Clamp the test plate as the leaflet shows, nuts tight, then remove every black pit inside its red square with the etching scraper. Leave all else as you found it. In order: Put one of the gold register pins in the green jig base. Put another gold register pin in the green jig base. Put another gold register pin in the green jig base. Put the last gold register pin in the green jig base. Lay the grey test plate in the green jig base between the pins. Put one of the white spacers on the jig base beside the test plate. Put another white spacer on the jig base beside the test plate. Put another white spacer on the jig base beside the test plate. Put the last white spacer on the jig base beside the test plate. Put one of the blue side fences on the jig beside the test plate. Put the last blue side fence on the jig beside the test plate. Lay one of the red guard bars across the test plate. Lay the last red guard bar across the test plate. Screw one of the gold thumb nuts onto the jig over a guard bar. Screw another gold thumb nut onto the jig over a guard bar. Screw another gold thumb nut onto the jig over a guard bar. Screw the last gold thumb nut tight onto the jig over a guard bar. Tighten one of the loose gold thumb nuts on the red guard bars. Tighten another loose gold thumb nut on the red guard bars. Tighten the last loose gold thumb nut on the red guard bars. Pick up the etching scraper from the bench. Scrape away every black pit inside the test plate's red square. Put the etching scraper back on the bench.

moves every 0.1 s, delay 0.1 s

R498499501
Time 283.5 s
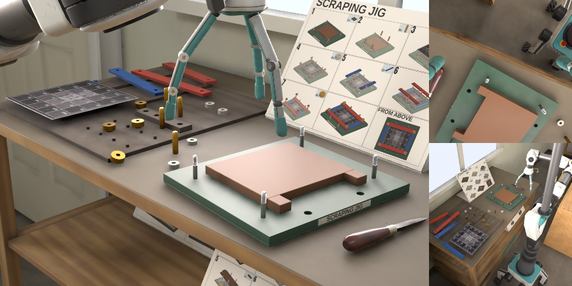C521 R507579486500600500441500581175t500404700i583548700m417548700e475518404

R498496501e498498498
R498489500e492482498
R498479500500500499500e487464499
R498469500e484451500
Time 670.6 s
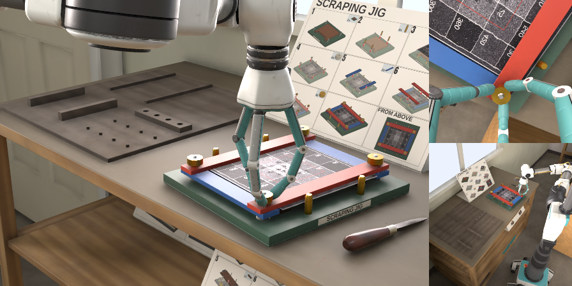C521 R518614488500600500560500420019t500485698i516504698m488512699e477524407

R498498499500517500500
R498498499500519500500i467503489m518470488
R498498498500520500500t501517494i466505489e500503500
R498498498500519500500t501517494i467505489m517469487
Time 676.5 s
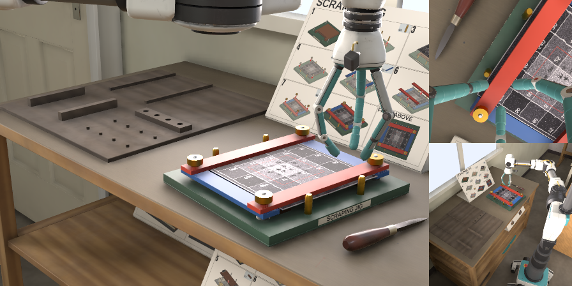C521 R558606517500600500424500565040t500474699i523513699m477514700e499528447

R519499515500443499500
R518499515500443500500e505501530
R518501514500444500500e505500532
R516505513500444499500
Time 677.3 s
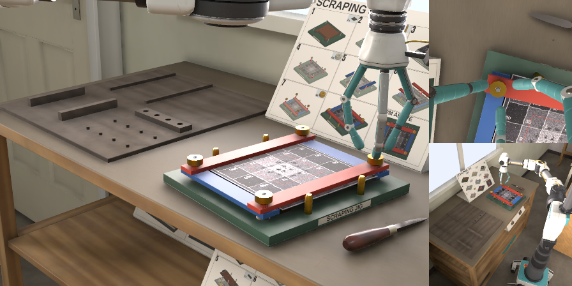C521 R569610526499600500410499456040t500474699i523513699m477514700e501530463

R498508499
hold
hold
hold
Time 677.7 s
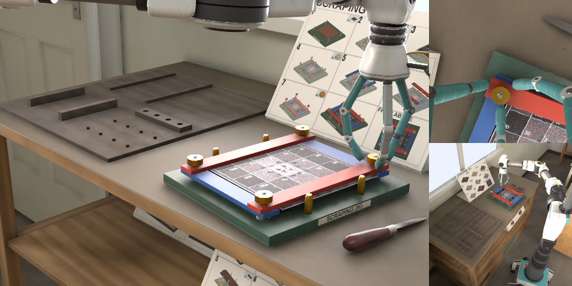C521 R569613526500600500412500453040t500474699i523513699m477514700e501530463

Rt500502500i498499500m502498500
Rt500508500i493496500m507495500
Rt500501500i498499500m502499500
Rt500507498i491495497m509495497
Rt500503500i497499500m503498500
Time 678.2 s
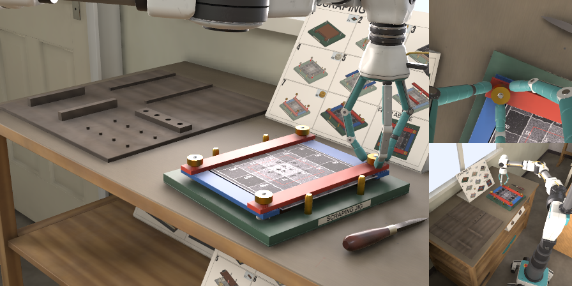C521 R569614526500600500412500453029t500478699i518510699m482510699e501530462

R499498500500503500500i497499501m503498501
R499498500500515500500t500499500i499500500m501499500
R498499500500530500500t500506498i491494497m510495496
R498499500500541500500t500507497i490494496m511493495
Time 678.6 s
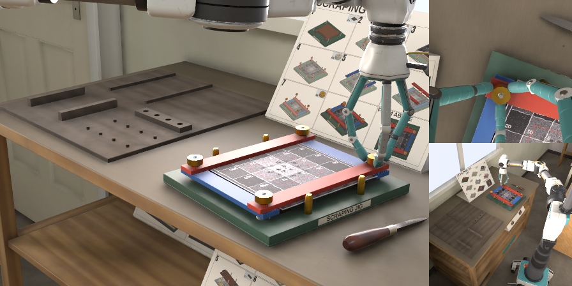C521 R569613526500600500407500464023t500482698i516508699m484510699e501531463

R498498500500546500500t500504499i492496497m508495497e500499504
R498498499500548500500t500505498i488498496m508492496
R498498500500549500500t500507498i485499496m510489496
R498498500500549500500t500509497i483500495m511486494
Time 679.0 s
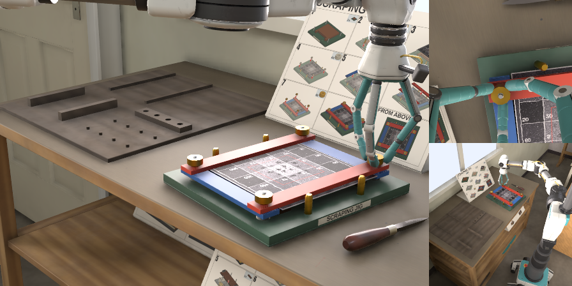C521 R569614526500600500401500516022t500483698i517505698m487512698e501530463

R498498500500549500500t500510497i480499494m513484494
R499498500500549500500t500512496i478498493m515483492
R499497500500549499500t500513496i476498492m516482492
R499497500500549499500e501499504
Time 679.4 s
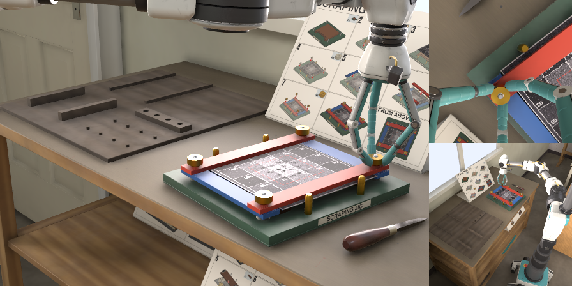C521 R569614526499600500424500564021t500484697i516505698m487511698e501531462

R499497500500549499500t500512496i476499492m516481492
R499497500500550500500
R499497500500550500500
R499497500500550500500i475500492m515480492
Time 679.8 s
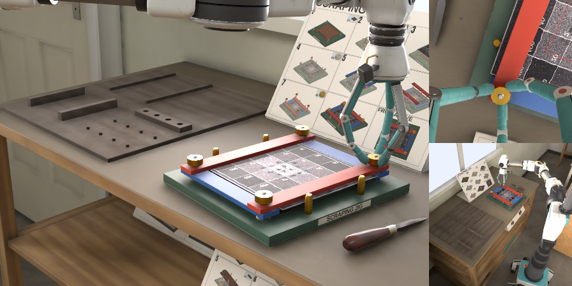C521 R569614526500600500468500595021t500484697i516505698m486511698e501530462

R499497500500549500500
R500497500500549500500
R500497500500549500500e499499504
R500497500500549499500i476501492
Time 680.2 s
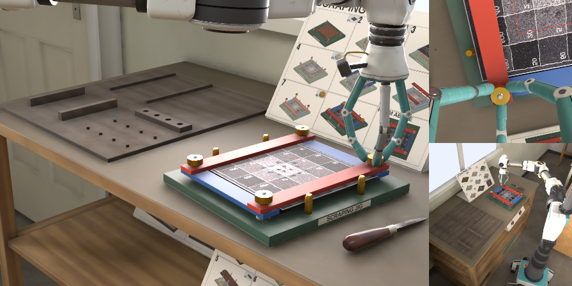C521 R569614526499600500522500598021t500484698i515506698m485510699e501531463

R500497500500549499500
R500497499500550499500
R500497499500548500500
R499498498500540500500t500515495i487489495m514482492
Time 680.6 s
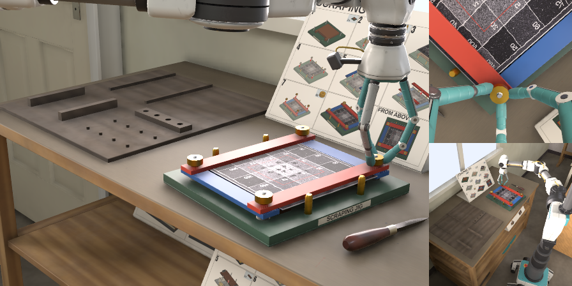C521 R569614526500600500569500572021t500482698i508514697m486509698e501531462

R498497498500529500500i489488495
R498497498500521500500i489487495
R498497499500518500500
R498498499500517500500i488487494e501498506
